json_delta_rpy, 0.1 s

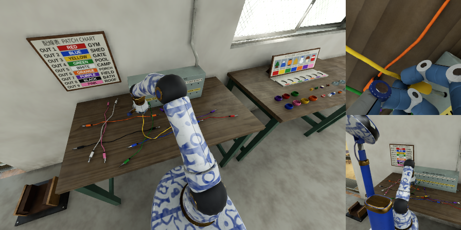R 644 153 52, 29 1 -96, 96 7 29, 14, tips 0 28 100, 9 1 130, -8 0 130. Base. Camera 15 128 705, 63 -19 -75, -29 -96 0

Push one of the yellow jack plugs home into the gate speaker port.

{"arm": {"position": {"x": 2.1, "y": -0.8, "z": 1.1}, "rotation": {"roll": -0.2, "pitch": 1.8, "yaw": -0.2}, "grip": 0.00}}
